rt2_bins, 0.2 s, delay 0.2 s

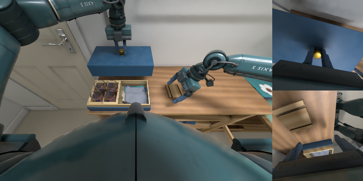R 377 -190 90, -1 42 -91, -100 -1 1, 110. L 559 77 201, 1 0 -100, 0 -100 0, 25. Base. Head 0 54. Camera 103 0 475, 59 0 -81, 0 -100 0

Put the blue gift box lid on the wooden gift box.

0 128 128 128 128 128 128 0 115 129 129 128 128 128 255 128 128 128 128 128
